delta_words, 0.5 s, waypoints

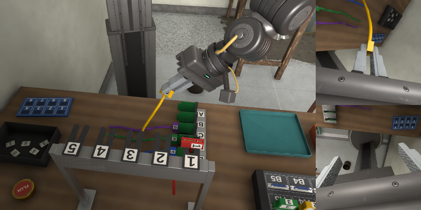R -144 154 565, 0 100 0, -98 0 -21, 110. L 27 407 416, -70 71 8, -71 -69 -15, 9. Camera 660, 0 74 67, 100 0 0

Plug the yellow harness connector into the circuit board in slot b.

R right 0 tipaway 0 L right 3 down 58 away 49 tipnear 32 cw 33 tipleft 4 close 9
